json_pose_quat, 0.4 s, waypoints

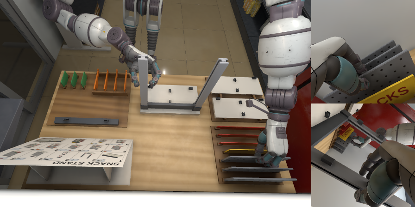R 681 213 1072, 97 25 0, -25 97 -1, 38, tips 21 29 153, 30 87 155, 6 87 155. L 838 729 966, 31 7 -95, -93 -20 -32, 2, tips 21 -47 153, 29 -68 155, 6 -70 154. Base. Camera 1056 322 1639, -46 -7 -89, -23 97 4
{"right": {"position": [0.681, 0.213, 1.072], "rotation": [0.702, -0.091, 0.701, 0.085], "gripper": 0.038, "thumb": [0.021, 0.029, 0.153], "index": [0.030, 0.087, 0.155], "middle": [0.006, 0.087, 0.155]}, "left": {"position": [0.838, 0.729, 0.966], "rotation": [0.127, -0.768, 0.620, -0.101], "gripper": 0.002, "thumb": [0.021, -0.047, 0.153], "index": [0.029, -0.068, 0.155], "middle": [0.006, -0.070, 0.154]}, "base": [0.000, 0.000, 0.000]}

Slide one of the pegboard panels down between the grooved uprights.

{"right": {"position": [0.633, 0.192, 1.073], "rotation": [0.689, -0.065, 0.717, 0.080], "thumb": [0.022, 0.029, 0.153], "index": [0.029, 0.087, 0.155]}, "left": {"position": [0.829, 0.711, 1.029], "rotation": [0.125, -0.766, 0.623, -0.099], "gripper": 0.000, "thumb": [0.024, -0.067, 0.145], "index": [0.029, -0.054, 0.149], "middle": [0.007, -0.064, 0.151]}}
